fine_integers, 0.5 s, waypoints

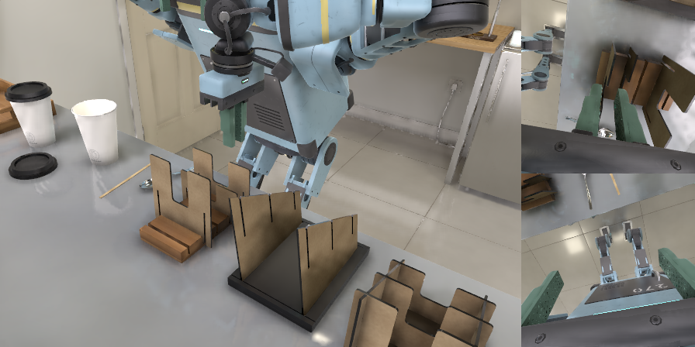R 298 24 331, 0 0 -100, 0 -100 0, 110. L 400 249 165, -1 0 -100, 100 7 -1, 16. Base. Camera 879 696 497, -66 -53 -53, -64 77 3
29775,2390,33114,-31412,-16,-14,11000,40014,24901,16455,-21364,-22966,61,1631,0,0,0

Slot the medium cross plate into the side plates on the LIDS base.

29771,2384,33112,-31409,-15,-11,11000,40150,25034,9135,-21335,-23117,75,1631,-6,10,-2
